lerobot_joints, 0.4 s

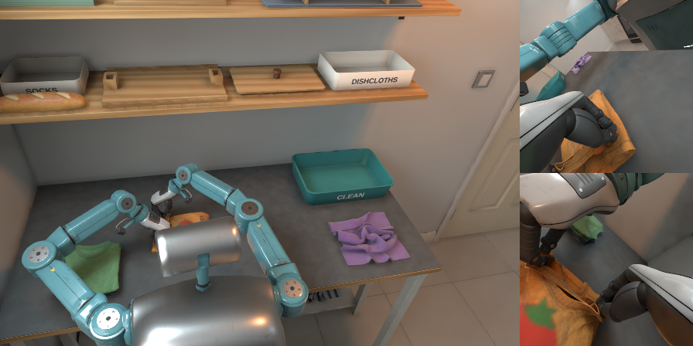R joints 119 -6 -89 39 117 -66 -40, 663 101 840, 0 0 -100, 14 99 0, 0, tips 15 41 124, 22 50 125, 6 50 125. L joints 116 45 -83 103 119 -70 -42, 524 114 840, 0 0 -100, 14 99 0, 0, tips 14 -40 125, 21 -50 126, 2 -48 125. Torso joints 78. Base. Camera -419 47 1950, 74 -22 -64, -23 -97 7
{"right_j1.pos": 118.6, "right_j2.pos": -5.8, "right_j3.pos": -88.8, "right_j4.pos": 39.3, "right_j5.pos": 116.8, "right_j6.pos": -66.1, "right_j7.pos": -40.3, "right_grip.pos": 0, "right_thumb_x.pos": 15.4, "right_thumb_y.pos": 40.9, "right_thumb_z.pos": 124.0, "right_index_x.pos": 21.7, "right_index_y.pos": 49.8, "right_index_z.pos": 125.1, "right_middle_x.pos": 5.7, "right_middle_y.pos": 50.5, "right_middle_z.pos": 124.9, "left_j1.pos": 116.1, "left_j2.pos": 45.0, "left_j3.pos": -83.4, "left_j4.pos": 102.8, "left_j5.pos": 119.3, "left_j6.pos": -70.4, "left_j7.pos": -42.3, "left_grip.pos": 0, "left_thumb_x.pos": 13.7, "left_thumb_y.pos": -39.7, "left_thumb_z.pos": 124.9, "left_index_x.pos": 21.4, "left_index_y.pos": -50.4, "left_index_z.pos": 125.7, "left_middle_x.pos": 2.1, "left_middle_y.pos": -47.8, "left_middle_z.pos": 124.5, "t1.pos": 78.1, "forward.pos": 0.0, "left.pos": 0.0, "turn_left.pos": 0.0}

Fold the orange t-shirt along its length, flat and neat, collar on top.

{"right_j1.pos": 118.6, "right_j2.pos": -5.8, "right_j3.pos": -88.8, "right_j4.pos": 39.2, "right_j5.pos": 116.8, "right_j6.pos": -66.1, "right_j7.pos": -40.4, "right_grip.pos": 23, "right_thumb_x.pos": 15.3, "right_thumb_y.pos": 25.5, "right_thumb_z.pos": 124.6, "right_index_x.pos": 21.1, "right_index_y.pos": 66.2, "right_index_z.pos": 125.1, "right_middle_x.pos": 4.5, "right_middle_y.pos": 67.5, "right_middle_z.pos": 125.2, "left_j1.pos": 116.1, "left_j2.pos": 45.0, "left_j3.pos": -83.4, "left_j4.pos": 102.8, "left_j5.pos": 119.3, "left_j6.pos": -70.4, "left_j7.pos": -42.3, "left_grip.pos": 23, "left_thumb_x.pos": 15.2, "left_thumb_y.pos": -25.9, "left_thumb_z.pos": 124.7, "left_index_x.pos": 20.7, "left_index_y.pos": -67.9, "left_index_z.pos": 126.8, "left_middle_x.pos": 4.6, "left_middle_y.pos": -66.7, "left_middle_z.pos": 125.6, "t1.pos": 78.1, "forward.pos": 0.0, "left.pos": 0.1, "turn_left.pos": 0.0}
